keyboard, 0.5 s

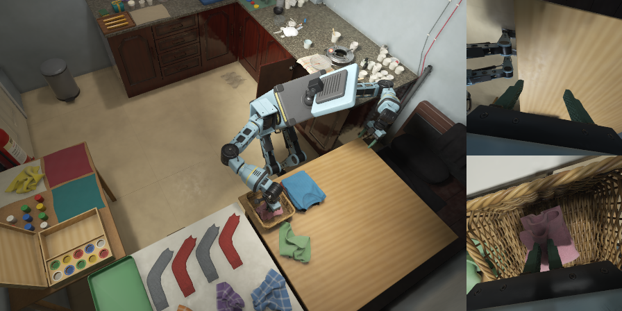R 243 1552 701, 1 100 -1, -47 1 88, 14. L 848 1453 1112, -30 94 -15, 45 0 -89, 79. Base. Camera 2361, 2 83 56, 100 -3 0

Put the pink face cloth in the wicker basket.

R> a2 f3 w2 x5
